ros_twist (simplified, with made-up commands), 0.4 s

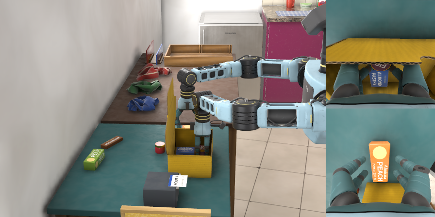R 576 -236 57, -1 0 -100, -100 -7 1, 62, tips 19 -39 131, 19 39 131, -19 39 131, -19 -39 131. L 503 -46 29, 0 0 -100, -1 100 0, 19, tips 19 18 131, 19 -17 131, -19 -18 131, -19 18 131. Base. Camera 425 1662 889, 13 -92 -37, -99 -12 -3

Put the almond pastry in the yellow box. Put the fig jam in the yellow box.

right_twist: {linear: {x: 0.000, y: 0.001, z: -0.025}, angular: {x: 0.00, y: 0.00, z: 0.00}}
right_gripper: {position: 0.062}
right_thumb: {thumb_x: 0.000, thumb_y: 0.000, thumb_z: 0.000}
right_index: {index_x: 0.000, index_y: 0.000, index_z: 0.000}
right_middle: {middle_x: 0.000, middle_y: 0.000, middle_z: 0.000}
right_ring: {ring_x: 0.000, ring_y: 0.000, ring_z: 0.000}
left_twist: {linear: {x: 0.002, y: 0.011, z: 0.144}, angular: {x: 0.00, y: 0.00, z: -0.07}}
left_gripper: {position: 0.044}
left_thumb: {thumb_x: 0.001, thumb_y: 0.042, thumb_z: 0.003}
left_index: {index_x: 0.000, index_y: -0.048, index_z: 0.003}
left_middle: {middle_x: 0.000, middle_y: -0.047, middle_z: 0.003}
left_ring: {ring_x: 0.000, ring_y: 0.045, ring_z: 0.003}
cmd_vel: {linear: {x: 0.000, y: 0.000}, angular: {z: 0.000}}
